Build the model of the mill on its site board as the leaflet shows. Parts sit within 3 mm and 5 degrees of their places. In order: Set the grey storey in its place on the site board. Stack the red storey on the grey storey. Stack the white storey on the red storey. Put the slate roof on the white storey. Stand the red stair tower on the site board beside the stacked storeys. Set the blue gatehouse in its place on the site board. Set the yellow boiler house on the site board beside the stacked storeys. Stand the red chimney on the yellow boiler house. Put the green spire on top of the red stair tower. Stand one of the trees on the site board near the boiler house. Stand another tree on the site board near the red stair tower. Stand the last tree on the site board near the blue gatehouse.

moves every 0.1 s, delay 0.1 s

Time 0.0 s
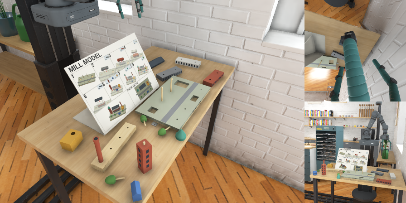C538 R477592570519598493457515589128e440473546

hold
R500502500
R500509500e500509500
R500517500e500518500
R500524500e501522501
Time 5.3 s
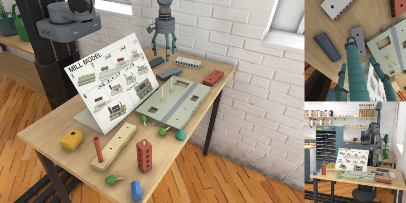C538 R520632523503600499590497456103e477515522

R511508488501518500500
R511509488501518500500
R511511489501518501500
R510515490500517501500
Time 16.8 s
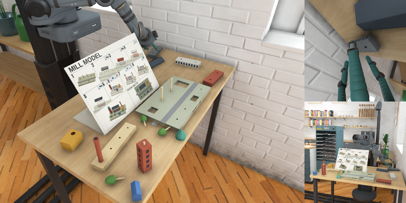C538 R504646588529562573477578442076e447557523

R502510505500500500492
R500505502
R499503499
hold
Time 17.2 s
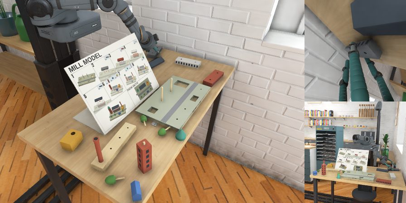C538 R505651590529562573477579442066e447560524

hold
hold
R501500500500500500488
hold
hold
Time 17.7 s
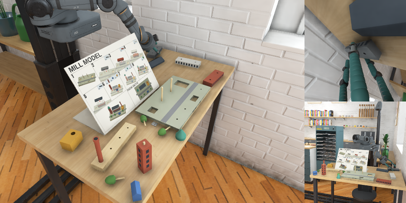C538 R505651590529562573477579442065e447560524

hold
R500499500
hold
hold
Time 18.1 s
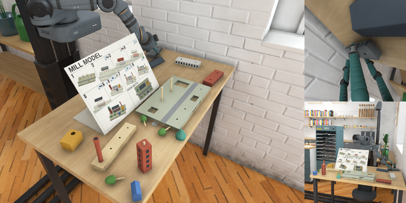C538 R505651590529562573477579442063e447560524

hold
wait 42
R500496500
R500490500
R499487500
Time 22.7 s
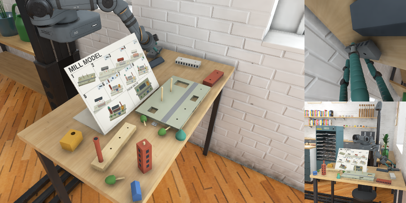C538 R505649590529562573477579443063e447558524

R499489500
R500492500
hold
hold
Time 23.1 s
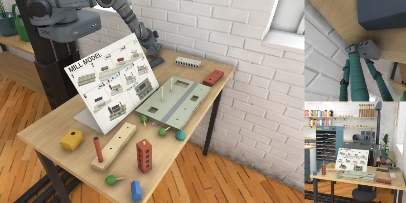C538 R505645590529562573477578442063e447555524

hold
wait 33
R500497500
R500486497
R501474492
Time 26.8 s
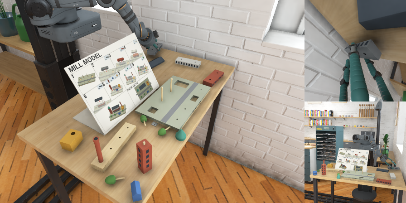C538 R505644590529562573477579442063e446553523

R501463484500501500500
R502458476
R503457469500501500500
R504459463
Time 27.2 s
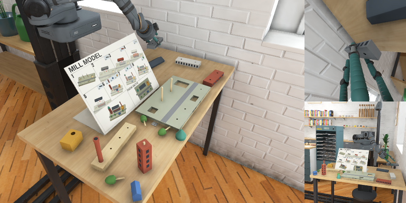C538 R505628582531562572477579443063e443537517

R504463459501501501500
R505467456500502501500
R505471453500502500500
R505474451
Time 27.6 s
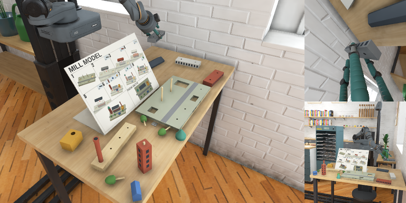C538 R507612564533562571475579443063e439526506

R506478449500502500500
R506483447
R506490446500502500500
R506497445500502500500
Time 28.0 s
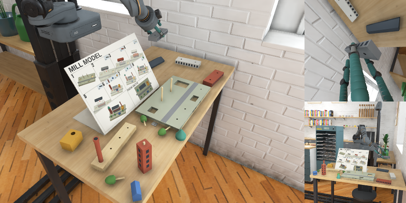C538 R509603541535562571474579444063e437522493

R506503445500502500500
R506506445500503500500
R506508445500503500500
R505510446500502500500
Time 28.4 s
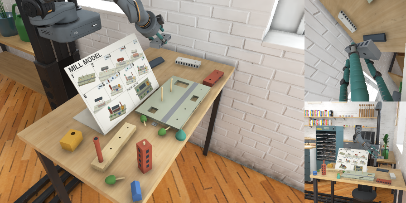C538 R512605517537562570471579445063e439526479

R505512446499502500500
R506513447499503500500e503521472
R506514447500503499500e502526471
R505514447500503499500
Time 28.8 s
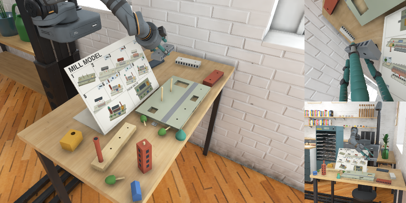C538 R514610494539562568470578446063e441536466

R505514447499503500500
R505515448499503500500
R505517453
R505519460500502499500
